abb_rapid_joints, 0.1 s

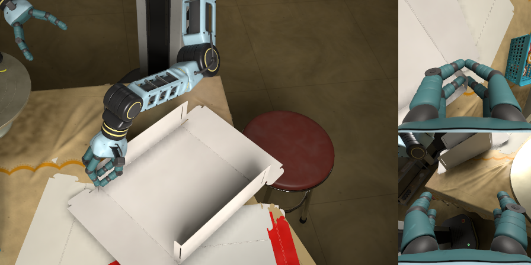R joints 18 34 -22 117 88 -78 68, 408 -42 900, -1 85 -52, 89 -23 -39, 112, tips 19 -66 131, 19 66 131, -19 66 131, -19 -66 131. L joints 37 31 -12 79 -145 84 -31, 630 355 837, 46 -4 -89, 72 -57 40, 0, tips 19 7 130, 19 -7 130, -19 -8 130, -19 7 131. Torso joints 627. Camera 1029 861 1849, -52 -31 -80, -57 82 6
T_ROB_R: MoveAbsJ [17.9,33.8,-21.5,116.9,87.9,-77.8,68.5], vmax, fine, tool0;
T_ROB_R: g_MoveTo 111.7;
T_ROB_R: Set_thumb [18.6,-65.8,131.2];
T_ROB_R: Set_index [18.6,65.7,131.2];
T_ROB_R: Set_middle [-18.6,65.7,131.2];
T_ROB_R: Set_ring [-18.6,-65.7,131.2];
T_ROB_L: MoveAbsJ [37.3,31.1,-11.9,79.2,-145.1,84.4,-30.8], vmax, fine, tool0;
T_ROB_L: g_MoveTo 0.0;
T_ROB_L: Set_thumb [18.6,6.8,130.2];
T_ROB_L: Set_index [18.6,-6.6,130.3];
T_ROB_L: Set_middle [-18.6,-7.7,130.4];
T_ROB_L: Set_ring [-18.6,7.4,130.6];
Set_torso [627.4];

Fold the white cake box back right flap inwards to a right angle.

T_ROB_L: MoveAbsJ [42.0,29.5,-9.4,70.5,-140.8,88.9,-28.2], vmax, fine, tool0;
T_ROB_L: Set_thumb [18.6,5.0,130.1];
T_ROB_L: Set_index [18.6,-3.7,129.2];
T_ROB_L: Set_middle [-18.6,-4.3,129.5];
T_ROB_L: Set_ring [-18.6,4.1,129.4];
